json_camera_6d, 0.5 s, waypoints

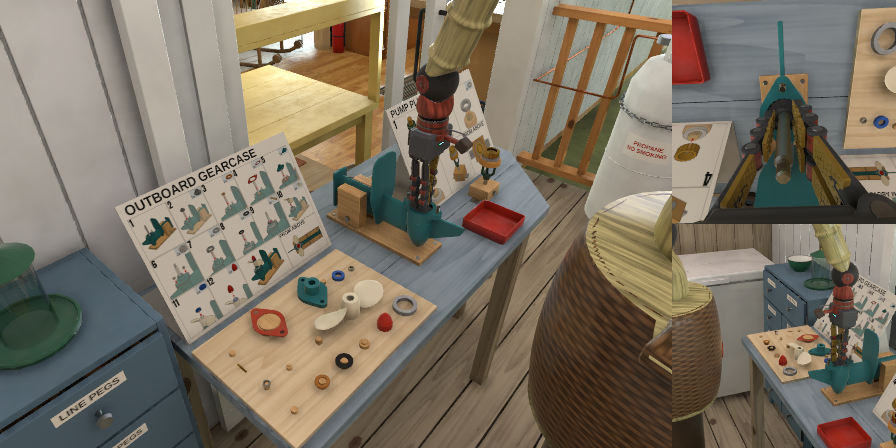R 200 -57 1106, 1 80 60, -67 45 -59, 22. Base. Camera 764, 0 -80 -60
{"arm": {"position": [0.200, -0.057, 1.106], "rotation": [0.745, 0.392, -0.539, -0.666, 0.450, -0.595], "gripper": 0.022}, "base": [0.000, 0.000, 0.000]}

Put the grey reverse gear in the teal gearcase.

{"arm": {"position": [0.200, -0.057, 1.107], "rotation": [0.745, 0.392, -0.539, -0.667, 0.450, -0.595], "gripper": 0.040}, "base": [0.000, 0.000, 0.000]}
